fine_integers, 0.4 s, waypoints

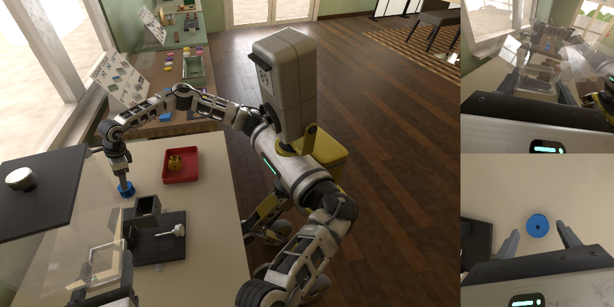R 583 -247 74, 22 4 -98, 18 -98 0, 75. L 572 165 250, -10 -98 -18, -100 10 0, 66. Base. Camera 399 444 700, -25 -69 -68, -92 39 -7
58304,-24723,7370,-30898,-2742,-3452,7452,57193,16502,25043,12572,-13900,10539,6617,0,0,0

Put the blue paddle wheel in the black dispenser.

59763,-24507,7112,-30790,-3245,-3302,7452,57142,16498,25170,12539,-13876,10556,5579,-1,-1,1
